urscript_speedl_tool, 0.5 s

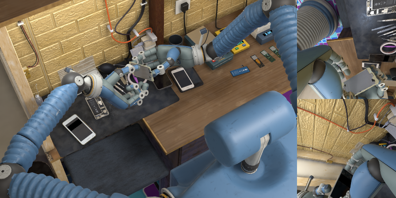R -43 1358 1134, -72 -10 -69, -67 38 64, 104, tips 26 11 198, 37 140 199, 7 143 199, -22 138 194. L -69 1340 1069, 72 9 69, -26 -88 39, 58, tips 26 -33 197, 42 -117 200, 11 -117 200, -18 -64 107. Camera 1626, -2 81 58, 100 2 0

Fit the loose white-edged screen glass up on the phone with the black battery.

speedl(in_tool([-0.017, 0.036, -0.001, -0.14, -0.44, -0.02]), a=5) # right
rq_move(106) # right
set_thumb([0.000, 0.000, 0.000]) # right
set_index([0.000, 0.000, 0.000]) # right
set_middle([0.000, 0.000, 0.000]) # right
set_ring([0.000, 0.000, 0.000]) # right
speedl(in_tool([-0.055, -0.039, -0.172, 0.29, -0.09, 0.34]), a=5) # left
rq_move(159) # left
set_thumb([0.000, 0.000, 0.002]) # left
set_index([0.000, 0.000, 0.000]) # left
set_middle([0.000, 0.000, 0.000]) # left
set_ring([0.000, 0.000, 0.000]) # left
